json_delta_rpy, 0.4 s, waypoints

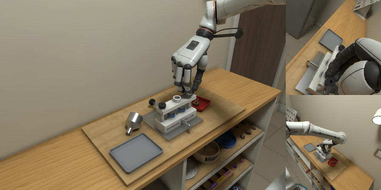R 557 -66 150, -1 -1 -100, -2 100 -1, 20, tips 21 44 177, 34 85 178, 9 85 178, -14 57 93, -30 55 84. Base. Camera 63 507 577, 70 -49 -52, -59 -81 -4

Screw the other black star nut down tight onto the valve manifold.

{"arm": {"position": {"x": -1.0, "y": 0.0, "z": 0.3}, "rotation": {"roll": 0.1, "pitch": -0.6, "yaw": -45.1}, "grip": 0.02, "thumb": {"thumb_x": 2.0, "thumb_y": 19.0, "thumb_z": -6.0}, "index": {"index_x": -2.0, "index_y": -10.0, "index_z": -4.0}, "middle": {"middle_x": -1.0, "middle_y": -10.0, "middle_z": -5.0}, "ring": {"ring_x": 0.1, "ring_y": -0.1, "ring_z": -7.1}, "little": {"little_x": 1.4, "little_y": 1.3, "little_z": -7.1}}, "base": {"forward": -0.1, "left": -0.3, "turn_left": 0.0}}
